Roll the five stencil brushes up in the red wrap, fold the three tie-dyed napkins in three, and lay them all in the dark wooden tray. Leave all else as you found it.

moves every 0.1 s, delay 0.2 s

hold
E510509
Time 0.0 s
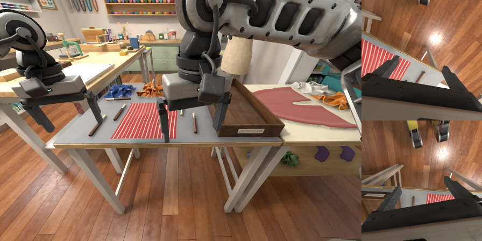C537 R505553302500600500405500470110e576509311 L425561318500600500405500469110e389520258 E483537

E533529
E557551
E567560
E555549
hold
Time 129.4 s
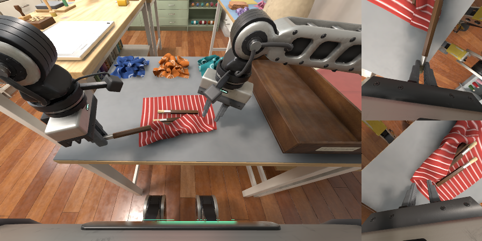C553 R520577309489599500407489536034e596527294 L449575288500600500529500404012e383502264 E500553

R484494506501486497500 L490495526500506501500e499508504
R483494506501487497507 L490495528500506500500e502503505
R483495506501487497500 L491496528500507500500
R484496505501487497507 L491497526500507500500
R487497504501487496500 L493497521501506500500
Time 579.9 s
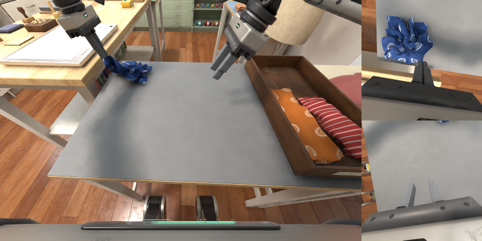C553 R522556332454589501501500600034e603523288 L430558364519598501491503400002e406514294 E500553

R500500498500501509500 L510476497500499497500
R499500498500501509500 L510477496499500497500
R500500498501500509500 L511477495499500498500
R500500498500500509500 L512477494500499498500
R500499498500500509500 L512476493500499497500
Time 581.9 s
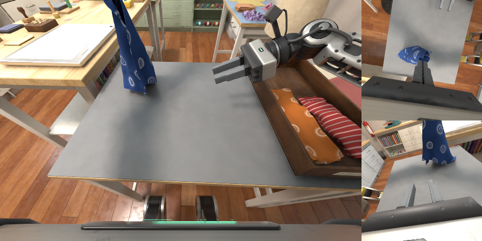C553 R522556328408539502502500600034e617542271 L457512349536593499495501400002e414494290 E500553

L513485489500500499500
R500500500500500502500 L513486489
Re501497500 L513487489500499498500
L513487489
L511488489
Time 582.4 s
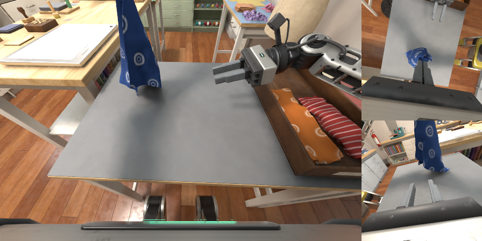C553 R522556328405531502502500600034e617544269 L464504342538592499496501400002e416491288 E500553

L512488489499500499500
L511489490499499498500
L510490491
L508491492500500498500
L508493493
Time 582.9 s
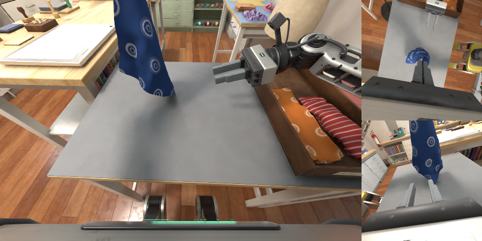C553 R522555328405531502502500600034e617544269 L470497337540592499497500400002e417488287 E500553

L506494495500499499500
L505495496500499499500
L503497497
hold
hold
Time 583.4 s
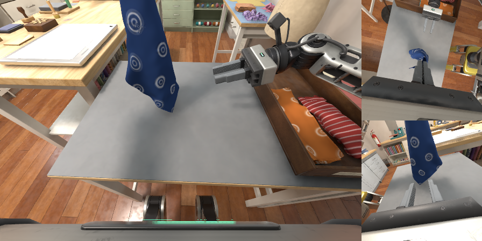C553 R522555328405531502502500600034e617544269 L474494334542591499498500400002e418486286 E500553

hold
hold
hold
hold
hold
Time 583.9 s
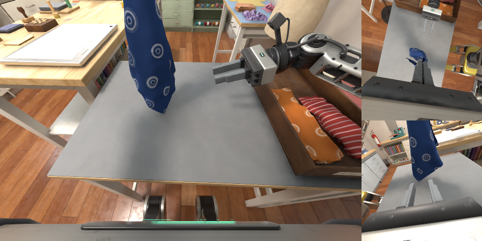C553 R522555328405531502502500600034e617544269 L474494334542591499498500400002e418486286 E500553

hold
hold
hold
hold
hold
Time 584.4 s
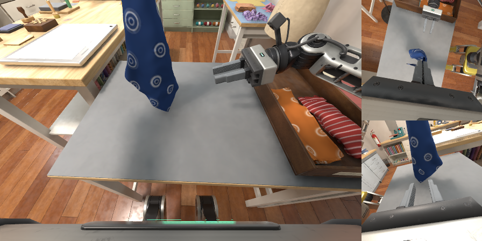C553 R522555328405531502502500600034e617544269 L474494334542591499498500400002e418486286 E500553

hold
hold
hold
hold
hold
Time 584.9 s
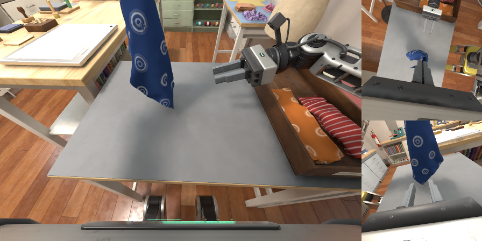C553 R522555328405531502502500600034e617544269 L474494334542591499498500400002e418486286 E500553

hold
hold
hold
hold
hold
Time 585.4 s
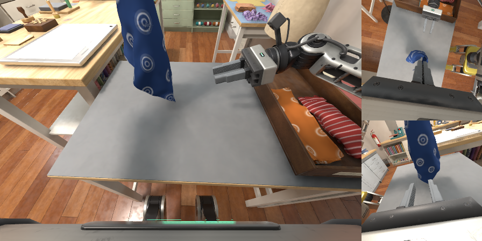C553 R522555328405531502502500600034e617544269 L474494334542591499498500400002e418486286 E500553

hold
hold
hold
hold
hold
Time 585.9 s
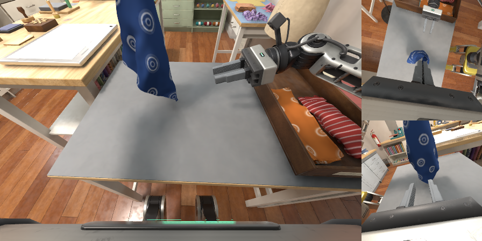C553 R522555328405531502502500600034e617544269 L474494334542591499498500400002e418486286 E500553

hold
hold
hold
hold
hold
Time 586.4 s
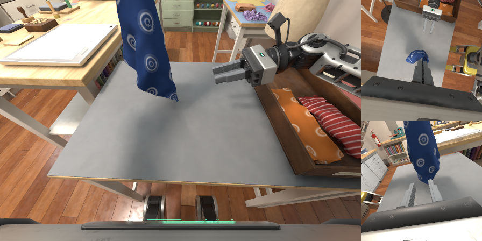C553 R522555328405531502502500600034e617544269 L474494334542591499498500400002e418486286 E500553

hold
hold
hold
hold
hold
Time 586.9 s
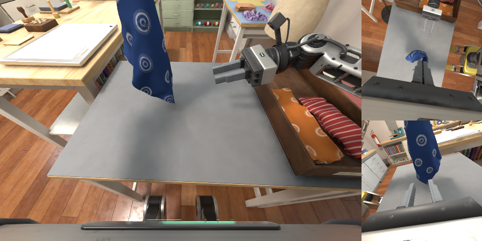C553 R522555328405531502502500600034e617544269 L474494334542591499498500400002e418486286 E500553

hold
hold
hold
hold
hold
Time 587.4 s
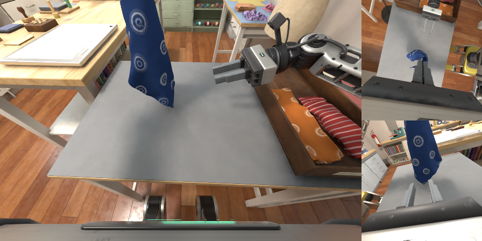C553 R522555328405531502502500600034e617544269 L474494334542591499498500400002e418486286 E500553

hold
hold
hold
hold
hold
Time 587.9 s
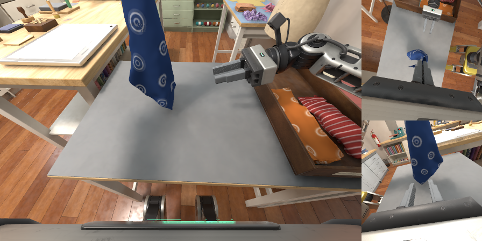C553 R522555328405531502502500600034e617544269 L474494334542591499498500400002e418486286 E500553

hold
hold
hold
hold
hold
hold
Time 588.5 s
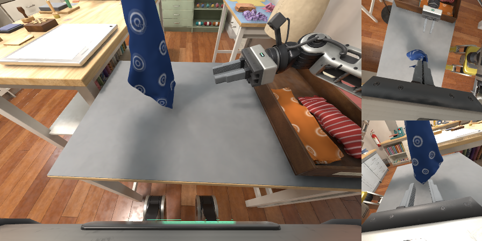C553 R522555328405531502502500600034e617544269 L474494334542591499498500400002e418486286 E500553

hold
hold
hold
hold
hold
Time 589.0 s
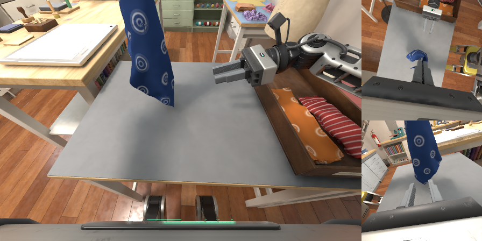C553 R522555328405531502502500600034e617544269 L474494334542591499498500400002e418486286 E500553

hold
hold
hold
hold
hold
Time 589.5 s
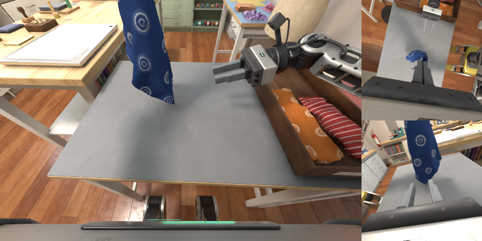C553 R522555328405531502502500600034e617544269 L474494334542591499498500400002e418486286 E500553

hold
hold
hold
hold
hold
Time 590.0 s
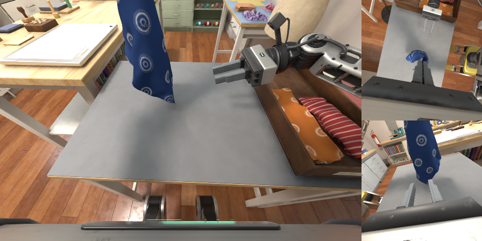C553 R522555328405531502502500600034e617544269 L474494334542591499498500400002e418486286 E500553

hold
hold
hold
hold
hold
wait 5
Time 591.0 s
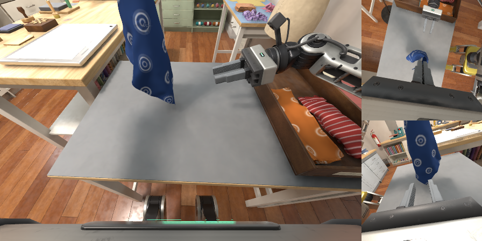C553 R522555328405531502502500600034e617544269 L474494334542591499498500400002e418486286 E500553

hold
hold
hold
hold
hold
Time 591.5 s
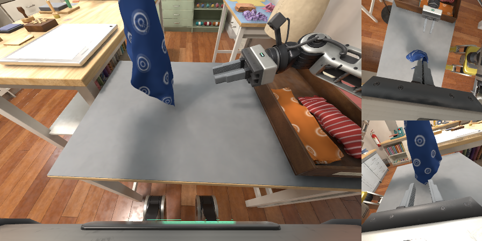C553 R522555328405531502502500600034e617544269 L474494334542591499498500400002e418486286 E500553

hold
hold
hold
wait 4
L500500500498495500500
L500500500495490500500
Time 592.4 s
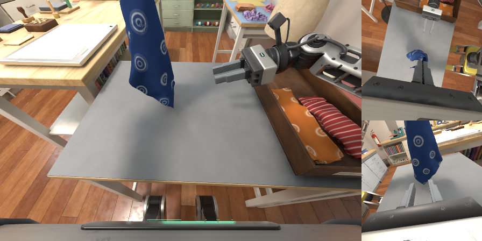C553 R522555328405531502502500600034e617544269 L474494334542591499498500400002e418486286 E500553

L500500500494488500500
L500501500494487500500
L500501500494486500500
L500500500493485500500e499495496
L500500500492484500500
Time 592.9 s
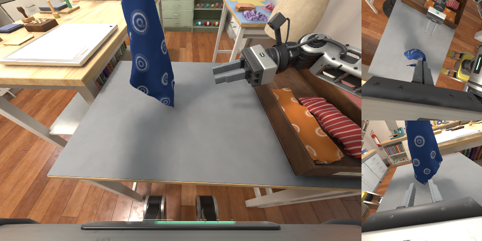C553 R522555328405531502502500600034e617544269 L474494334542591499518491402002e417486285 E500553

L500500500492483500500
L500501501492482500500
L500501500492481500500
L500501500491481501500
L500501500491480501500
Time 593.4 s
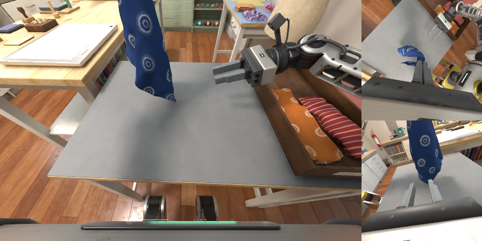C553 R522556328405531502502500600034e617544269 L474495334543590499548476415002e417484284 E500553

L500501500490479500500
L499501500490479500500
L500500500490478500500
L501500500490477500500
L500501500490477500500
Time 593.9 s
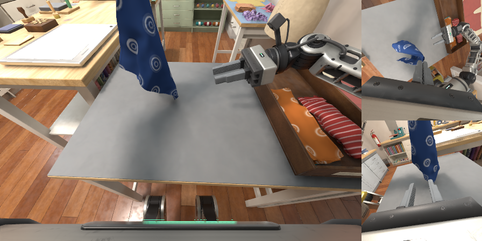C553 R522556328405531502502500600034e617544269 L474495334543591499576464446002e417483283 E500553

L499501500489477500500
L500501500489477500500e502494495
L501501500489476501500
L500500500489476501500
L499501500488476500500
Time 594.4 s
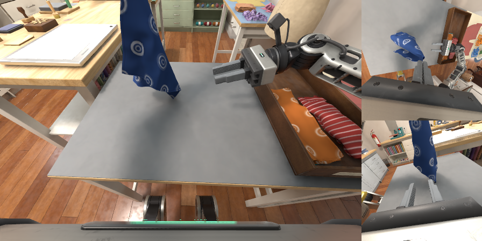C553 R522556328405531502502500600034e617544269 L474496334543590500590457493002e417481280 E500553

L500501500488475500500
L500501500489475500500
L500501500489476500500
L500501500489476501500
L500501500488475501500
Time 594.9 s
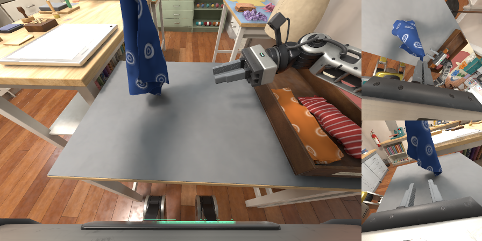C553 R522555328405531502502500600034e617544269 L474496334543590500582462544002e417479279 E500553

L500501500488475500500
L500501500489476500500
L500501500489476500500
L500501500489476500500
L500501500489477500500e503494495
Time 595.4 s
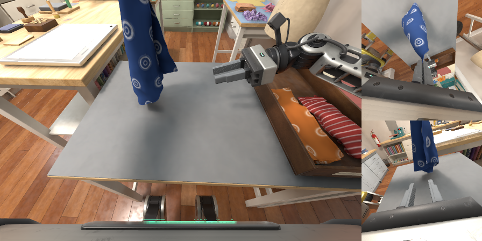C553 R522555328405531502502500600034e617544269 L474497334542591500551477583002e418477277 E500553

L500501500489477501500
L500500500490477501500
L500501500490478500500
L500501500490479500500
L500500500490479500500
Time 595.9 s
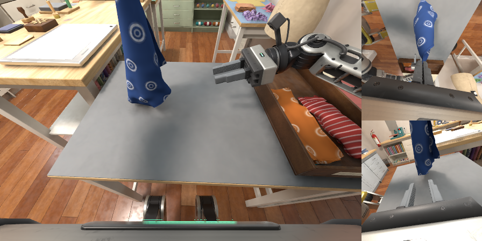C553 R522556328405531502502500600034e617544269 L473497334542591500509496599002e419475275 E500553

L500501500491479500500
L500501500491480500500
L500501500491481500500
L500501500491482500500
L500500499492483500500
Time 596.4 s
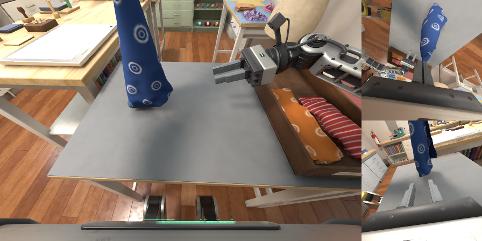C553 R522556328405531502502500600034e617544269 L474498334542591500470514594002e421473274 E500553

L500500500493484501500
L500501500493485501500
L500501500493486500500
L500501500494487500500
L500500500494488500500
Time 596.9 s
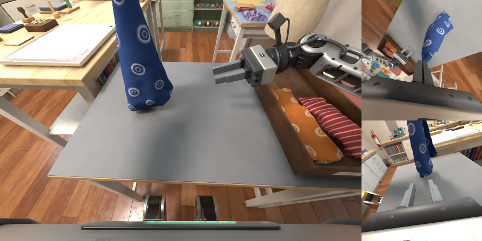C553 R522556328405531502502500600034e617544269 L474498334542591499443527577002e422472273 E500553

L500500500495489500500e504496497
L500500500497493500500
hold
hold
hold
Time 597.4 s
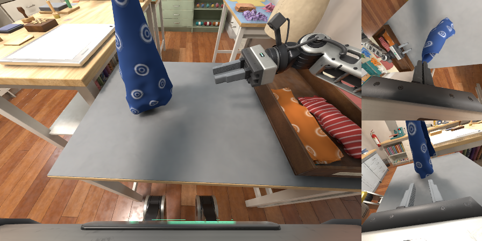C553 R522556328405531502502500600034e617544269 L474498334542591499430533563002e423471272 E500553

hold
hold
hold
hold
hold
hold
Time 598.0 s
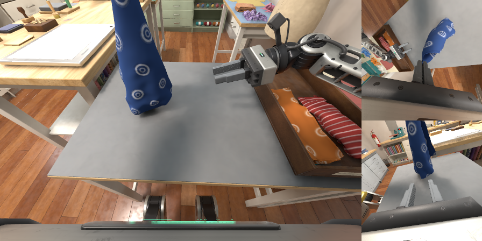C553 R522556328405531502502500600034e617544269 L474498334542591499430533563002e423471272 E500553

hold
hold
hold
hold
hold
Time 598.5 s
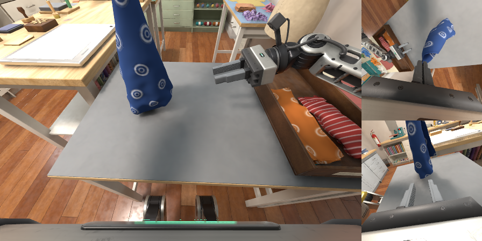C553 R522556328405531502502500600034e617544269 L474498334542591499430533563002e423471272 E500553

hold
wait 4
L500498500
L500495500
L500493500
L500491500
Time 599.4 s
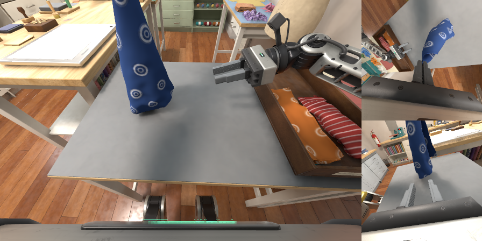C553 R522556328405531502502500600034e617544269 L474498334542591499430533563002e423471272 E500553

L500491499
L500490500
L500490500
L500491500
L500491499
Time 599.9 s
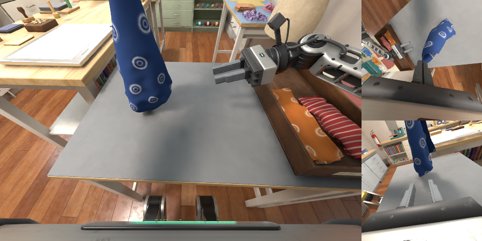C553 R522556328405531502502500600034e617544269 L473493334542591499430533563002e426471273 E500553

L500492500
L500494500
L501495500
hold
hold
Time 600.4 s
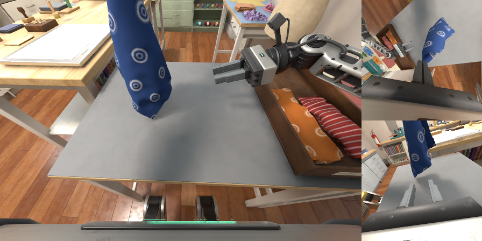C553 R522556328405531502502500600034e617544269 L473489334542591499430533563002e429471274 E500553

hold
hold
hold
hold
hold
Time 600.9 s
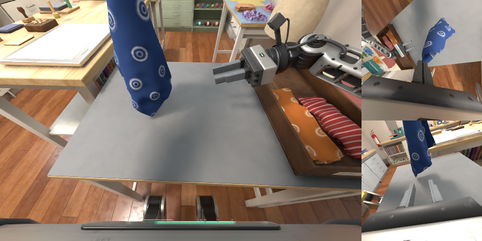C553 R522556328405531502502500600034e617544269 L474488334542591499430533563002e429471274 E500553

hold
hold
hold
hold
hold
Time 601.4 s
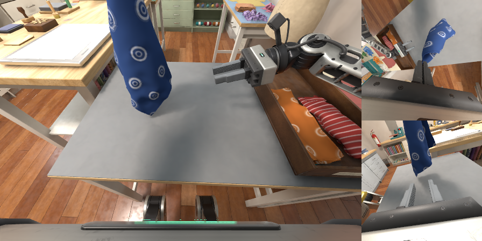C553 R522556328405531502502500600034e617544269 L474488334542591499430533563002e429471274 E500553

hold
hold
hold
hold
hold
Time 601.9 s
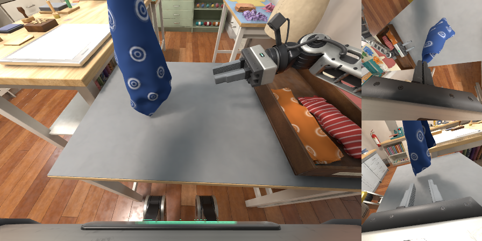C553 R522556328405531502502500600034e617544269 L474488334542591499430533563002e429471274 E500553

hold
hold
hold
hold
hold
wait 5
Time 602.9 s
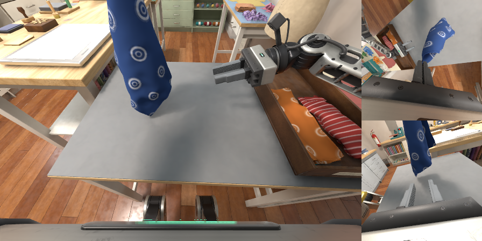C553 R522556328405531502502500600034e617544269 L474488334542591499430533563002e429471274 E500553

hold
hold
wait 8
R500499501 L500500500501502500500
R500498502 L500500500502504500500
R500498503500500501500 L499500500502505500500
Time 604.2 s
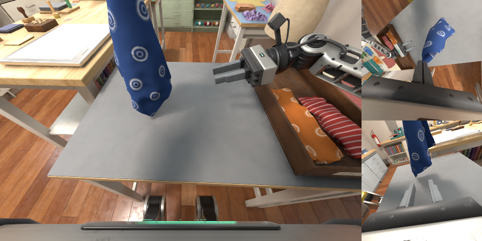C553 R522555328405531502502500600034e617544269 L474488334542591499431532564002e429471274 E500553

R501498504 L499500500503506500500
R501498504500500501500 L500500500503507500500
R500497504 L500500500503507500500
R500498504500500501500 L501500500504508500500
R501497505 L500500500504509500500
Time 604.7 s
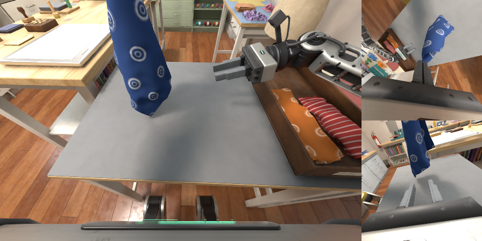C553 R522554330404529502502500600034e617544271 L473488334542591499439529574002e428471274 E500553

R501497505500500501500 L500500500504509500500
R500497505 L500500501504509500500
R501497505501500501500 L500500500504509500500
R501496506 L500500500504510500500
R501497505500500501500 L500500500505510499500
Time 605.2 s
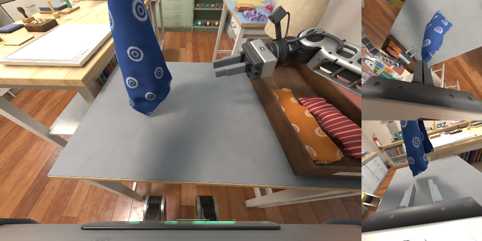C553 R523553333404527502502500600034e616544272 L474488334541591499453522585002e428472275 E500553

R501497506 L500500500505510499500
R500497505500500501500 L500499500505510500500
R500496505500500502500 L500500500504510500500
R501497506 L500500500504510500500
R501497506500500501497 L500500500505509500500
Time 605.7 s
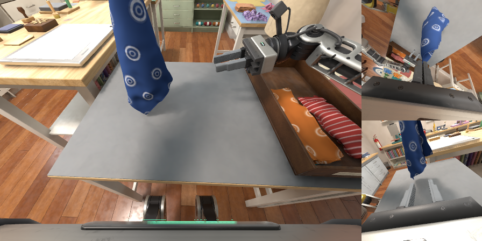C553 R523551336403525502502500600034e614545274 L474488334542591499471515595002e427472276 E500553

R500496505 L500500500505509500500
R500497504500500501500 L500500500504510500500
R501498505 L500500500504509500500
R501498505500500501500 L500500500504508500500
R500497504 L500499499504508500500
